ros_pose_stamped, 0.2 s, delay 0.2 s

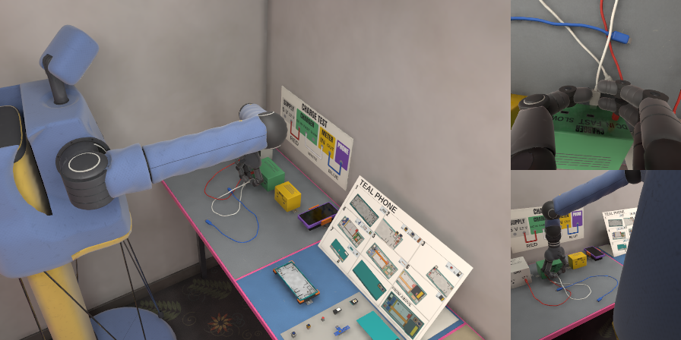R 735 178 34, -2 4 -100, -27 96 4, 8, tips 0 -17 159, 15 11 160, -15 15 160. Camera 68 -1415 1447, 31 72 -62, 92 -40 0
pose: {position: {x: 0.7347, y: 0.1781, z: 0.0338}, orientation: {x: 0.135, y: -0.991, z: -0.019, w: 0.009}}
gripper: {position: 0.0075}
thumb: {thumb_x: 0.0000, thumb_y: -0.0171, thumb_z: 0.1589}
index: {index_x: 0.0152, index_y: 0.0112, index_z: 0.1599}
middle: {middle_x: -0.0152, middle_y: 0.0148, middle_z: 0.1602}

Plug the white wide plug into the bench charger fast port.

pose: {position: {x: 0.7363, y: 0.1787, z: 0.0337}, orientation: {x: 0.131, y: -0.991, z: -0.020, w: 0.010}}
gripper: {position: 0.0000}
thumb: {thumb_x: 0.0000, thumb_y: -0.0025, thumb_z: 0.1497}
index: {index_x: 0.0152, index_y: 0.0002, index_z: 0.1535}
middle: {middle_x: -0.0152, middle_y: 0.0027, middle_z: 0.1538}
